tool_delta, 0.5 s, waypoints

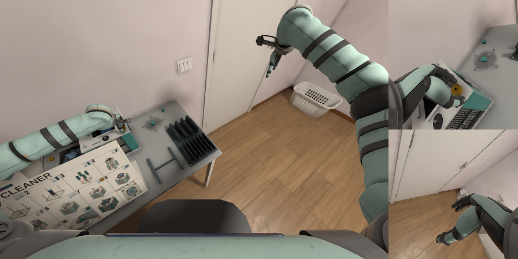R 321 299 543, 0 100 -4, 54 3 84, 69, tips 12 -2 104, 18 80 105, 3 80 105. L -348 514 403, 1 100 0, 40 -1 -92, 34, tips 13 -16 104, 18 -62 105, 3 -62 105. Base. Head 0 52. Camera 706, 0 79 61, 100 0 0

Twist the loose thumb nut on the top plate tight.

R500501500500500500501t500500500i500501500m500501500 L500499499502499400501t500500500m500501500 B500500500 E500499
